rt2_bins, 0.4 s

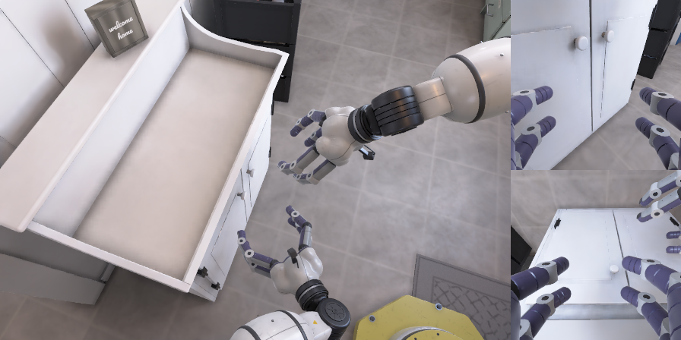R 796 185 610, 39 39 -84, -72 70 -1, 89, tips 29 -58 234, 29 57 235, -29 58 234, -29 -59 234. L 670 337 422, 92 4 -39, 5 -100 0, 148, tips 29 87 234, 29 -87 234, -29 -86 235, -29 87 235. Camera 419 487 1432, 41 -18 -89, -42 -91 -1

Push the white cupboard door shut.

0 127 126 129 128 128 128 142 128 128 128 128 128 128 128 128 128 128 128 128 128 128 128 128 128 128 68 128 128 128 128 128 128 128 128 128 128 128 128
